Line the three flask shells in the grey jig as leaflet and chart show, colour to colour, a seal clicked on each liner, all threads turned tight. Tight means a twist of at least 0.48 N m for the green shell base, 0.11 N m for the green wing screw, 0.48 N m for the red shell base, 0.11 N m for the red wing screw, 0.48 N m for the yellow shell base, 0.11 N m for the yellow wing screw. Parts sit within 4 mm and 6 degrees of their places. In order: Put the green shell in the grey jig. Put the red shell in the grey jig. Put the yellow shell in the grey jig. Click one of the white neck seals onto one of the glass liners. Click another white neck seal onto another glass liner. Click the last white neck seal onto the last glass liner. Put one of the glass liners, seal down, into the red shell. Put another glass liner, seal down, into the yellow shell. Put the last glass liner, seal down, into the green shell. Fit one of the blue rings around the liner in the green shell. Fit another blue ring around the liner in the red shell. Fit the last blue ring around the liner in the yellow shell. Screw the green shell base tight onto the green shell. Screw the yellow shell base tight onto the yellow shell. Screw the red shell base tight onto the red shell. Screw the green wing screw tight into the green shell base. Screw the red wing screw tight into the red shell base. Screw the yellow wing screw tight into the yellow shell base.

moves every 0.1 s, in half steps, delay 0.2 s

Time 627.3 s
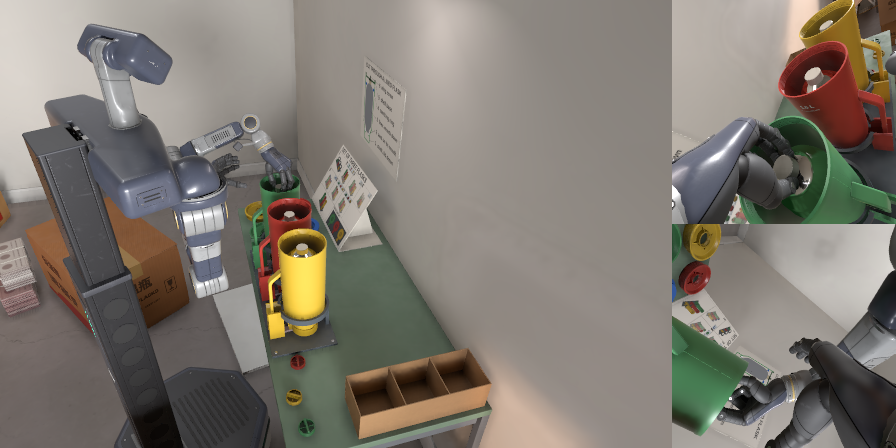C535 R424688591594502534466499594096t516474615i521620615m504620616r488620613l472616594e418708483 L453706600505600497416506554024t515474624i525436625m503434625r490457556l478458550e362682598

R532510444467504476500 Lt500501500i500499500m497500500
R547504426458506469500 Lt500502500i500497500m498498500
R556492418452506466500 Lt500502499i500496500m498497499
R561476419450506467500 Lt501506499i500492500m500493499r500501502l500501501
R568462422453508468500 Lt501504500i499493500m503493500r500502503l500501503
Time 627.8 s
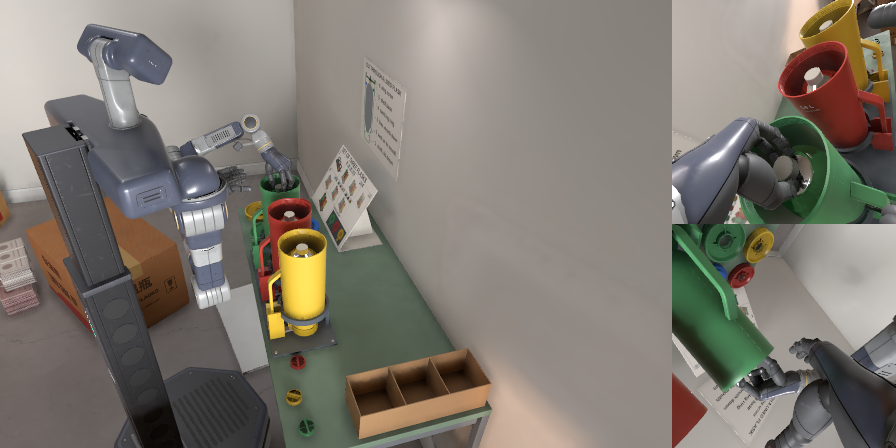C535 R432690577594492532472531591096t516474615i521620615m504620616r488620613l472616594e421710475 L453706600504600497416505554029t514477624i525434625m500432626r490457556l478458551e362682598

R573454426453508468500 Lm504497500r500501503l501503504
R577452426452508470500 Lt500499500m504500500r500501506l501501506
R581452426452508470500 Lt500499500m504501500r500501505l501501503
R586456425449508470500 L500476496t500503500i499496500m503496500r500501505l500500502
R589464423447508469500 L501440495r500500502l500500502
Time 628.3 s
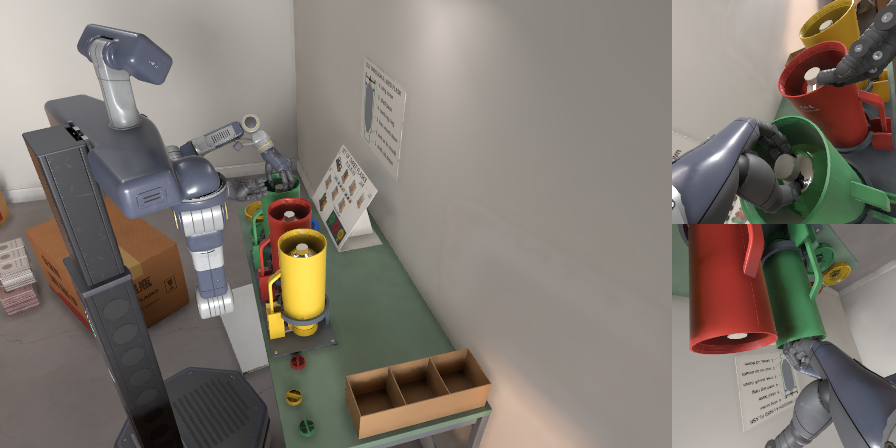C535 R451679557592479534492574566096t516474615i521620615m504620616r488620613l472616594e425712468 L453706600504600497416505554039t515481624i524427625m504427625r490459562l479461556e362682598

R590470421445508470500 L498420501t500502500i500498500m501498500r500500502
R592476420443508471500 L491424512500496500500
R592484420440508473500 L489446513l500500502
R589488419438508474500 L494476506
R585494417437508477500 Le499490505
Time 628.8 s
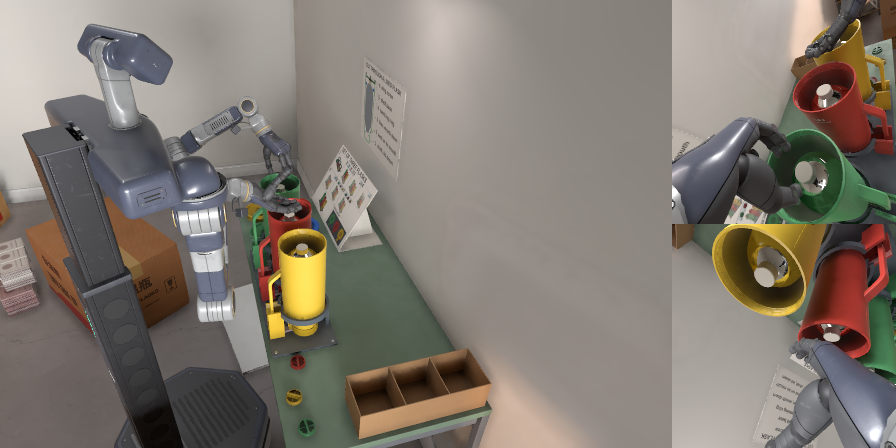C535 R475670537587474542519596520096t516474615i521620615m504620616r488620613l472616594e427712464 L452690602504600497415505553044t515483624i524424625m507424625r490460566l478461558e364676602

R581500417437506480500 L501498497500498500500
R576506417436506482500 L499498498
R574514417435508485500 L498498497500500500500
R569522417435508488500
R567528418434506491500
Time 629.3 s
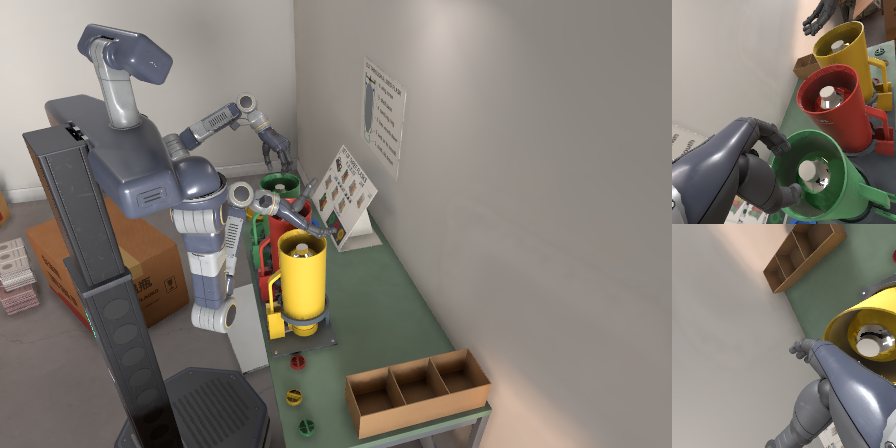C535 R498671515586486550537585462096t516474615i521620615m504620616r488620613l472616594e428712456 L452689603504600497415506552044t515483624i524424625m507424625r490460566l478461560e364674604

R565532417434506495500
R561534415433506498500
R560534413433506498500 L499500498
R558534414434504499500
R550530424441504503500
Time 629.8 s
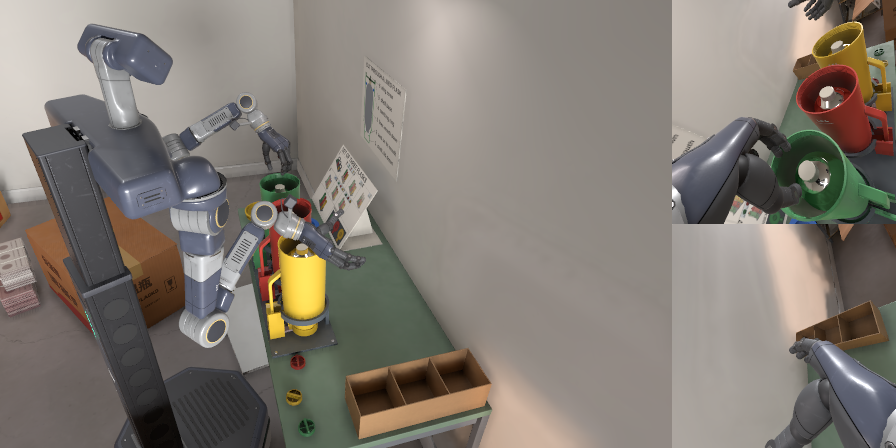C535 R516680492588512546538543418096t516474615i521620615m504620616r488620613l472616594e424711445 L452688603504600497415505552044t515483624i524424625m507424625r490460566l478461560e364674604

R538522438453504503500e493496488
R525514460469502502500e499498491
R510506482e499500498
hold
hold
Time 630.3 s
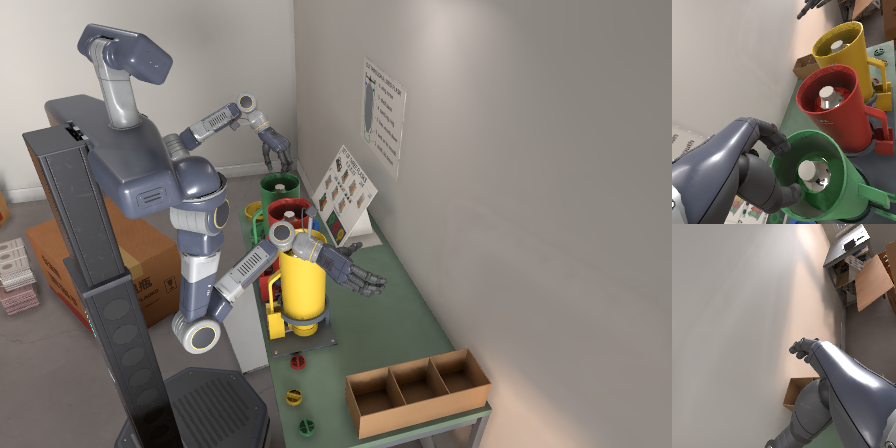C535 R527687476588531535536505407096t516474615i521620615m504620616r488620613l472616594e421709440 L452689602504600497415505552044t515483624i524424625m507424625r490460566l478461560e364674604

hold
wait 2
R499502498
L498498501
R497500499
hold
